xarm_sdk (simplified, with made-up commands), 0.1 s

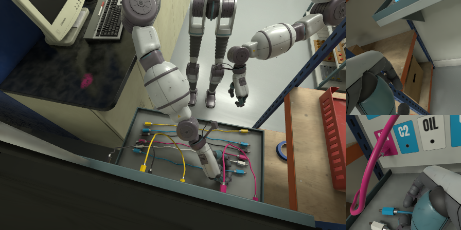R 867 127 807, -3 75 -66, 100 4 -1, 6, tips 24 39 133, 27 77 135, 8 54 93. L 456 173 703, 0 0 -100, -88 -48 0, 17, tips 24 -32 133, 26 -84 135, 9 -55 93. Base. Camera 1015 -30 1539, -45 -14 -88, -15 99 -7
right.set_servo_cartesian([867.1, 126.7, 807.0, -179.5, -48.3, 91.7])
right.set_gripper_position(45)
right.move_thumb(24.4, 39.2, 133.2)
right.move_index(26.6, 77.4, 135.0)
right.move_middle(8.1, 54.4, 93.3)
left.set_servo_cartesian([455.8, 173.5, 703.2, -180.0, -0.2, -61.1])
left.set_gripper_position(121)
left.move_thumb(24.0, -32.1, 133.2)
left.move_index(25.5, -84.1, 135.2)
left.move_middle(8.8, -54.7, 92.8)
base.move(0.0, 0.0, 0.0)

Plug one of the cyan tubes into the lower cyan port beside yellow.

right.set_servo_cartesian([873.7, 132.6, 798.7, -179.9, -44.5, 92.2])
right.set_gripper_position(44)
right.move_thumb(24.3, 39.1, 132.5)
right.move_index(26.2, 77.5, 135.2)
right.move_middle(8.0, 54.4, 92.5)
left.set_servo_cartesian([455.7, 173.6, 703.3, -180.0, -0.2, -61.1])
left.set_gripper_position(122)
left.move_thumb(24.2, -31.8, 133.3)
left.move_index(25.5, -84.4, 135.3)
left.move_middle(8.8, -54.1, 92.2)
base.move(0.1, 0.0, 0.0)
